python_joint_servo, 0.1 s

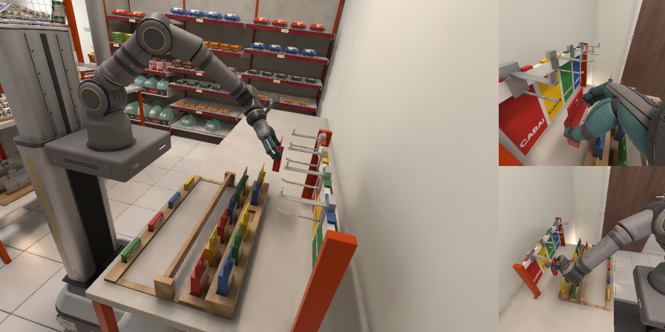R joints -3 37 23 92 97 -62 -5, 619 51 1004, 70 0 -71, 0 -100 0, 45, tips 13 10 104, 18 68 105, 3 68 105. Torso joints 575. Base. Camera 650 -632 1313, -15 86 -48, 97 23 11
arm.servo_j([-0.045, 0.654, 0.408, 1.607, 1.692, -1.090, -0.085])
arm.gripper.move(0.045)
arm.move_thumb(0.013, 0.010, 0.104)
arm.move_index(0.018, 0.068, 0.105)
arm.move_middle(0.003, 0.068, 0.105)
torso.move(0.575)
base.move(0.000, 0.000, 0.000)

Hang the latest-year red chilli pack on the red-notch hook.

arm.servo_j([-0.061, 0.690, 0.408, 1.549, 1.692, -1.104, -0.104])
arm.gripper.move(0.030)
arm.move_thumb(0.013, 0.022, 0.103)
arm.move_index(0.018, 0.061, 0.104)
arm.move_middle(0.003, 0.062, 0.104)
